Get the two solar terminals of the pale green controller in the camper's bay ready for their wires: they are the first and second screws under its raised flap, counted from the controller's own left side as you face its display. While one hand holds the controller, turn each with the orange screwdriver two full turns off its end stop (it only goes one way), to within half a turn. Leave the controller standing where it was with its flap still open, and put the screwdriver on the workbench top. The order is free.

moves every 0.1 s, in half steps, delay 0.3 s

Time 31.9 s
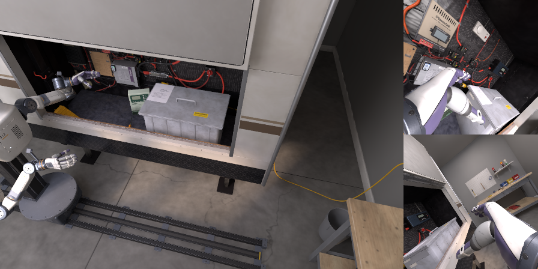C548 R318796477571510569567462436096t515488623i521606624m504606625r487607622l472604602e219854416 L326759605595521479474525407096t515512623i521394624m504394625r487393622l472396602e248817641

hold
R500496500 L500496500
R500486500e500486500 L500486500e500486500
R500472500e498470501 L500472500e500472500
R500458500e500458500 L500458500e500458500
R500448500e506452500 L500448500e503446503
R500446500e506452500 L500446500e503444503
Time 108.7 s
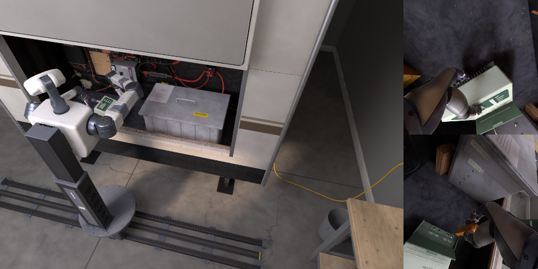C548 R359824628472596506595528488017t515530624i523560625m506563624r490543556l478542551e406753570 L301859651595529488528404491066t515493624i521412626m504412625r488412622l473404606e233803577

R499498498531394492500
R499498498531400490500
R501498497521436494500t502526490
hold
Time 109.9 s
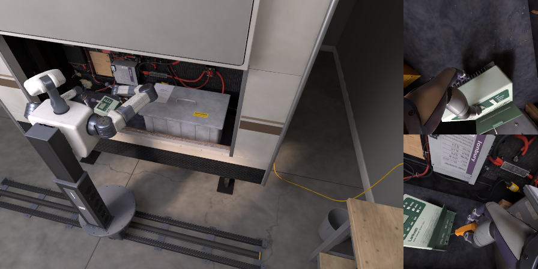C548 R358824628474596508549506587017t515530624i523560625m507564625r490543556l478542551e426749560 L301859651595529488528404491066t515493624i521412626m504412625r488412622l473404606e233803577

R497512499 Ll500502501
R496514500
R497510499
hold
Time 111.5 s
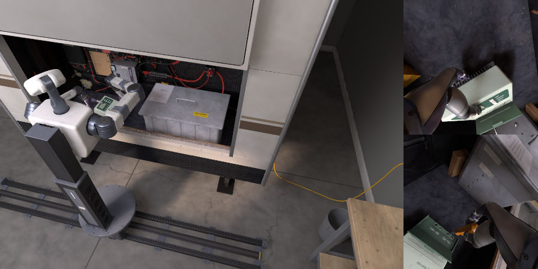C548 R358827628470595505591530470017t515530624i523560625m507564625r490543556l478542551e399760572 L301859651595529488528404491066t515493624i521412626m504412625r488412622l473404607e233803577

R500504496468608510500
R500504496468608510500
R500504496466610511500
R500504496466608511500
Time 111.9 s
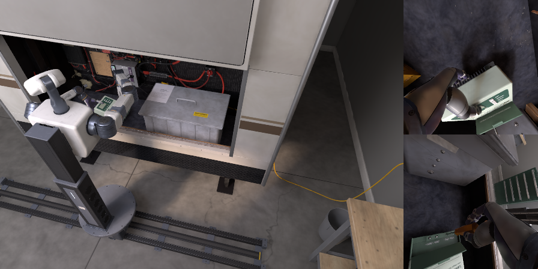C548 R358827628468594506542520411017t515530624i523560625m507564625r490543556l478542551e390765573 L301859651595529488528404491066t515493624i521412626m504412625r488412622l473404607e233803577

R501504497466610511500
R501504497466610511500
R500504496466610511500
R500504496466610511500
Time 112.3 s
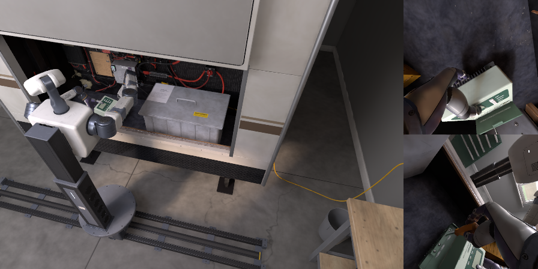C548 R358827628467594509469498405017t515530624i523560625m508564625r490543556l478542551e397771571 L301859651595529488528404491066t515493624i521412626m504412625r488412622l473404607e233803577

R499504496468608512500
R499504496468610512500e605528423
R499502496468604512500 Ll500501500
R500502496478568510500
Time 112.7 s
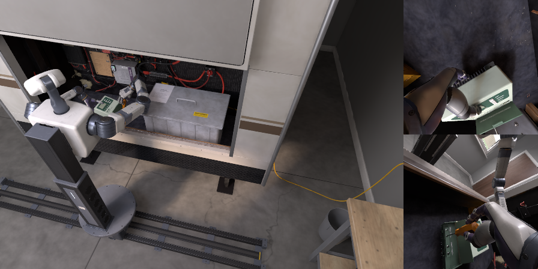C548 R358827628469595511414478454017t515530624i523560625m508564625r490543556l478542551e419780559 L301859651595529488528404491066t515493624i521412626m504412625r488412622l473404607e233803577

R499502496491528505500
hold
Rt504525491i499491497m498485494
hold
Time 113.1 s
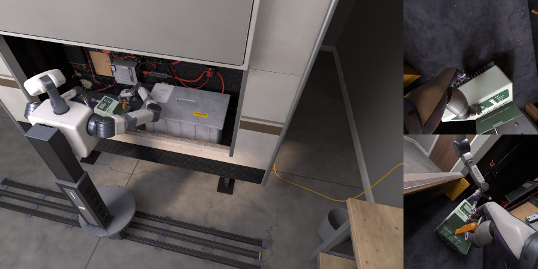C548 R359827627471595512406469512017t515530624i523560625m508564625r490543556l478542551e431781549 L301859650595529488528404491066t515493624i521412626m504412625r488412622l473404606e233803577

R509482490501502502500
R523446476500504504500
R538422453498506507500
R547428426496510512500
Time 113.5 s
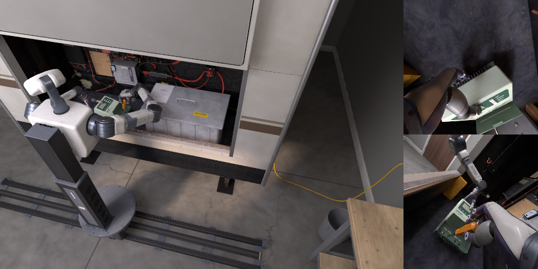C548 R358827627471595512406469513017t516530624i524560625m506564625r490543556l478542551e432781549 L301859651595529488528404491066t515493624i521412626m504412625r488412622l473404606e233803577

R550444406496514517500t500524491m500486494 L511476496503500507500
R547450400496514517500 L527444492506500521500
R546450401496514517500 L543422488510498532500
R544452402495514515500 L548420486512498536500
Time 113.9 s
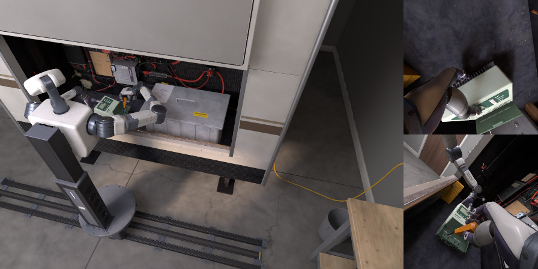C548 R366814617466593513409464519017t517530624i524560625m506563625r490543556l478542551e446776535 L301859651595529488528404491066t515493624i521412626m504412625r488412622l473404606e232803577

R543452400495514515500 L550422485511500534500
R543454400494516513500 L552426484510500532500
R545458399494516511500t499523492i498492497m499487494 L556428485510500532500
R547462399495516510500 L559432482510500532500l501502501
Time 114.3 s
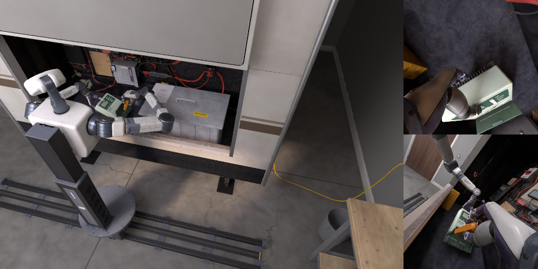C548 R375804597458589515416455530017t517530624i524560625m507563625r490543556l478542551e458772512 L308847648585551491550415485066t515492624i521412626m504412625r488412622l473404607e232796582

R554472400495518508500 L562432483510500531500
R563486403491520505500 L564434482511502530500
R574498409491522504500 L566444488511508528500t500461492l500499500
R582504417492524501500 L566458500509516524500e579466534
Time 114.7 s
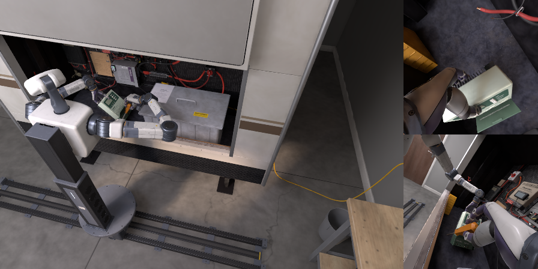C548 R384796578453586517423450541017t516530624i523560625m506563625r490543556l478542551e462761485 L319836645568573495571432479066t515492624i521411625m504411625r488411622l473406607e242790590

R589506425490528497500 L566468511508524521500e582464529
R595502436490532495500e456430403 L568474515509528518500e577466522
R598498443488534492500e452440414 L567476513511530517500e577468516
R600494447489536489500 L569480512511530517500e579472510
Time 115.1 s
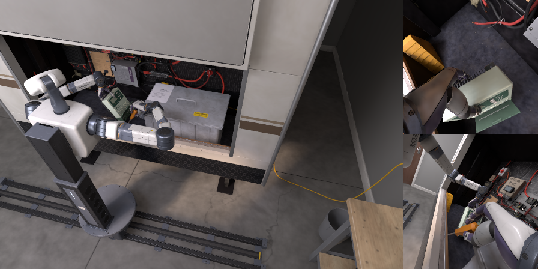C548 R399796561454587520432452556017t516530624i523560625m506563625r490543556l478542551e457745461 L332828644551586497582451469066t514492624i521411625m504411625r488411622l473405607e259783597

R598490448488536490500t499524491i499491497 L568480510513530517500e573470506
R595488446487536488500 L566484509514532514500e567476502
R593490447487534488500 L563484508514532514500e563480497
R591490446486534486500 L562486506513532512500t502460492l499500500e558480495
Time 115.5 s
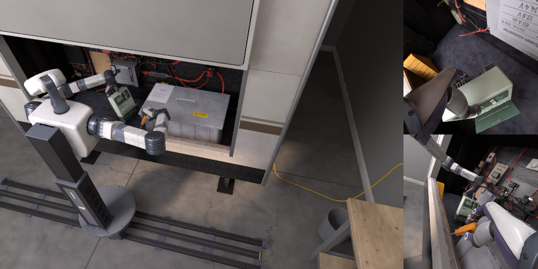C548 R420796550465591523446460574017t516530624i523560625m506563625r490543556l478542551e447733445 L345825647536593494579466450066t514492624i521412625m504411625r488411622l473404607e276778600

R592490443486534486500m499485493 L560488505513532512500e555480494
R591492441485534484500 L558490506514534509500e549482494
R589496442485534484500 L554490507514534509500e544486492
R589500442483534483500 L553490510514534508500e537488490
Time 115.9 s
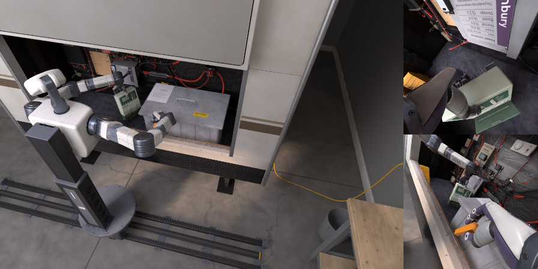C548 R439794540478595521463472589017t515530624i524560625m506564625r490543556l478542551e437724436 L358825649524597496568480430066t514493624i521412626m504411625r488411622l473404607e289774598

R587504443483534485500 L549492511513534506500e531490492
R589508442483532483500 L546492514512536504500e523492493
R587512441485532482500 L542492520511536502500e519492495
R588514440485532482500 L538490526509536501500e519492495
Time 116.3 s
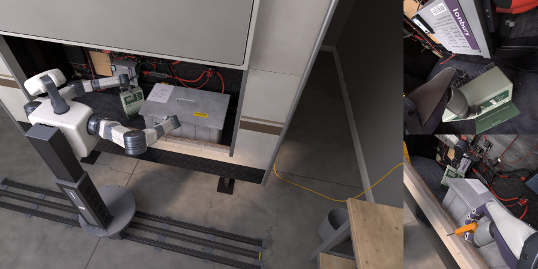C548 R458794528492599514483485597017t515530624i524560625m505564625r490543556l478542551e431715434 L369825652516599500551491414066t514493624i521412626m504412625r488412622l473405607e298772596

R590514438484532480500 L531496525506532500500e518496495
R588512438484532480500 L522508517504522500500e514502492
R586512435484532480500 L512516510504512499500e510508494
R584510434484532480500 L503516503502506499500e505510496
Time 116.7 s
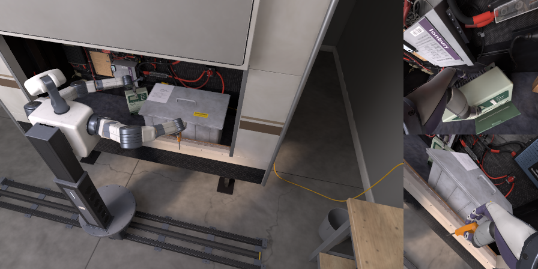C548 R477797516506600503505497600017t515530624i524560625m505564625r490543556l478542551e429709437 L377826656514599502527498404066t514493624i521412626m504412625r488412622l473405607e302771595

R565506445487524483500 L497508499e500506500
R533500468 L499500496t503459491m500513498e500502500
R509498490497504497500 Le500502500
hold
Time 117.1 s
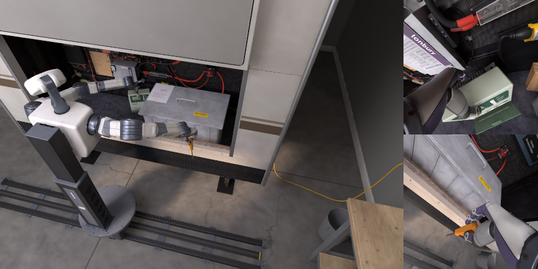C548 R495799503518598489527506596017t515530624i524560625m505564625r490543556l478542551e430704443 L380830659514599502519500402066t514493624i521412626m504412625r488412622l473405607e304773593

R498500501500500500500
hold
hold
hold
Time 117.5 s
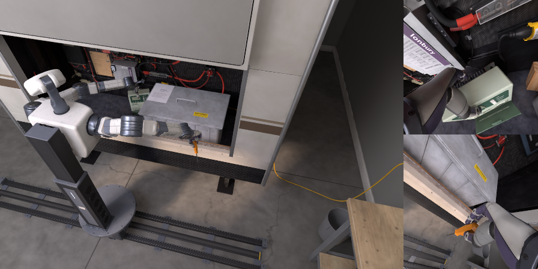C548 R498799501519597486530508595017t515530624i524560625m505564625r490543556l478542551e430703445 L380830659514599503519500402066t514493624i521412626m504412625r488412622l473405607e304773593

hold
hold
R497500499
hold
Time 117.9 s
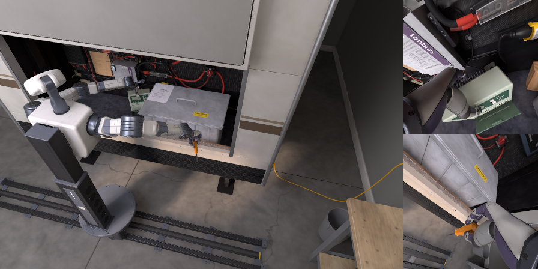C548 R498799501520597487530507595017t515530624i524560625m505564625r490543556l478542551e430703444 L380830659514599503519500402066t515493624i521412626m504412625r488412622l473405607e304773593

hold
hold
L499490498500500500500
hold
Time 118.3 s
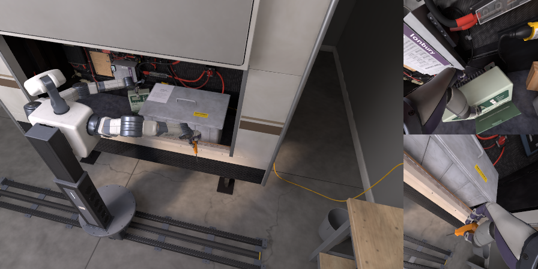C548 R497800501519597487530507595017t515530624i524560625m505564625r490543556l478542551e430703444 L380830659514599503519500402066t515493624i521412626m504412625r488412622l473405607e304773593

hold
hold
hold
L499488496
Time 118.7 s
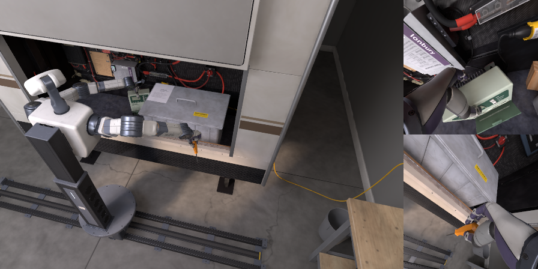C548 R497800501519597487530507595017t515530624i524560625m505564625r490543556l478542551e430703444 L380830659513599503519500402066t515493624i521412626m504412625r488412622l473405607e304773593

hold
hold
hold
L499488496
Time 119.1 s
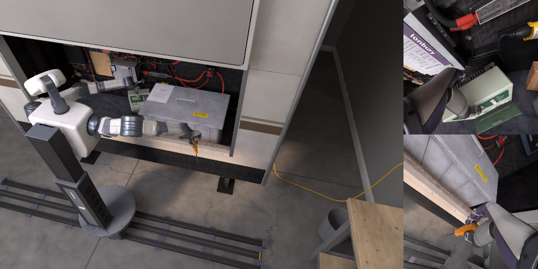C548 R497800501519597487530507595017t515530624i524560625m505564625r490543556l478542551e430703444 L380830658514599502519500402066t515493624i521412626m504412625r488412622l473405607e304773593

hold
hold
hold
L499498498t503464494i500522498m501512498r500505500
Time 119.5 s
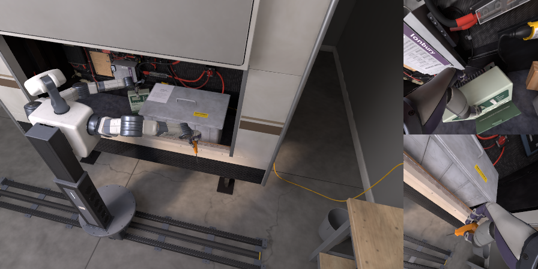C548 R497800501519597487530507595017t515530624i524560625m505564625r490543556l478542551e430703444 L380830658514599502519500402066t515493624i520412626m504412625r488412622l473405607e303773594

Lt501483499i500510500m500505500r500502500
Lt500501500i500499500m500499500r500499500
Lt500502500i500497500m500497500r500497500l500498499
Lt500504500i500496500m500496500r500495500l500496498
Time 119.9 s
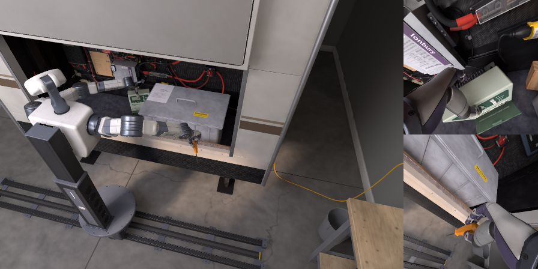C548 R497799501519597487530507595017t515530624i524560625m505564625r490543556l478542551e430703444 L380830658514599503519500402066t515493624i521412626m504412625r487412622l473405607e304773593

Lt500514499i500488500m500488500r500489500l500490495
Li500484498m500486500r500489500l499490495
Lt500508500i500490498m500491500r500494499l499492495
Lt500501500m500500499l499498499
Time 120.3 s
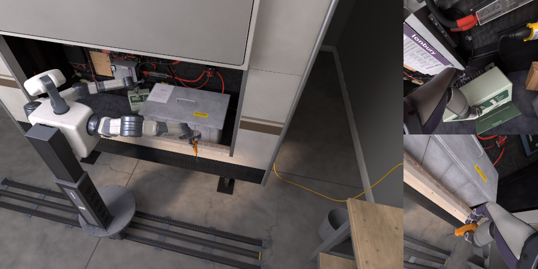C548 R497800501520597487530507595017t515530624i524560625m505564625r490543556l478542551e430703444 L380829658514599503519500402076t515498624i521407626m504407626r487407622l473403606e304773593

Rm501484492 Lm500504500l500501501
Lt500498500i501501500l500504502
Lt500498501m500501500
Rm498485493
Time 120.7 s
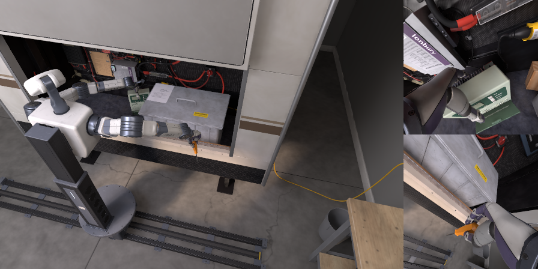C548 R497800501519597487530507595017t515530624i524560625m505564625r490543556l478542551e430703444 L380830658514599503519500402096t515509624i521393624m504398625r487399621l472396602e304773593

Li500502501l500501501
Li499505502
Ll499500500
L496500501i499506501
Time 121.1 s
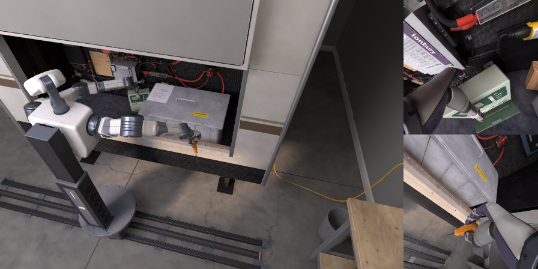C548 R497800501520597487530507595017t514530624i524560625m507564625r490543556l478542551e430703444 L380830658514599503519500402095t515506625i522394624m504400625r487399621l473399604e304773593

L496500501499498498500i500504501
Li500503500
hold
Rt502524491m500484492
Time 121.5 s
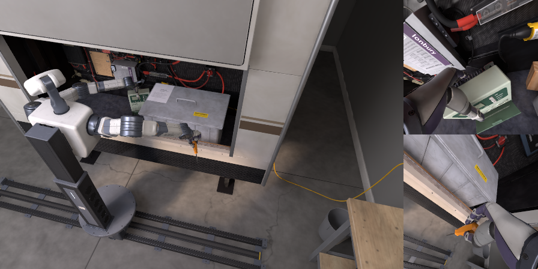C548 R497800501520597487530507595017t514530624i524560625m506564625r490543556l478542551e430703444 L379829658514599503519500402092t515507625i521400626m504400625r487399621l473401605e303773594

Li500499500
R506500493499502498500 L499492498l498498499
R533500470493514492500 L500460496i500499500
R564502443487524483500 L502424489
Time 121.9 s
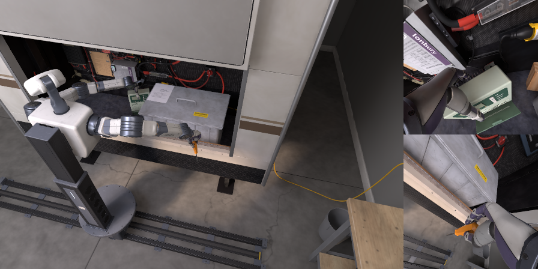C548 R497799501519597487530507595017t515530624i524560625m507564625r490543556l478542551e430703444 L379829658514599503519500402092t515507625i521401626m504400625r487399621l473401605e303773594

R577500428484530480500 L505406468499502498500e476454520
R576496424486530480500 L504418443496506495500l500499499e462460523
R574492420485532478500 L496450418489512489500e437482524
R572490419482532477500 L488480402485518482500e421510522
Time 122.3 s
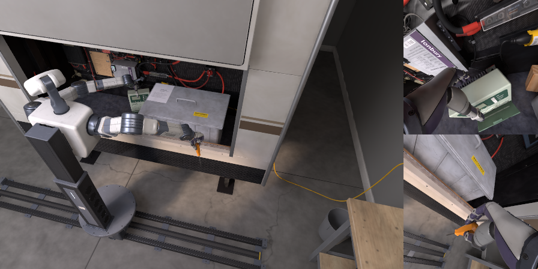C548 R506800493524595479541510591017t515530624i524560625m507564625r490543556l478542551e431700450 L379820657515599503520500402092t515507625i521400626m504400625r487399621l472401605e300768596

R567486418482530477500 L485506394482522481500e420528516
R565484419484530476500 L488518395479522480500e435536508
R566484415484530476500 L491526392479522480500e439542502
R565484413484530476500 L493526391479522480500
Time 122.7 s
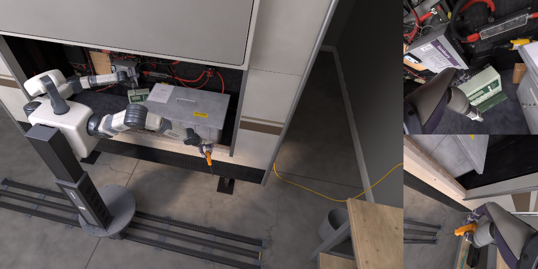C548 R521798477531588463561512579017t515530624i524560625m507564625r490543556l478542551e435697460 L379811639523597495510492401092t515507625i521400626m504400625r487399621l473403606e286768600

R563482412484530476500 L490528390482522481500
R561478412484530476500 L489528393482520481500
R559476409484530476500 L487528394483520479500e450546487
R554478417485526478500 L485526394483518479500
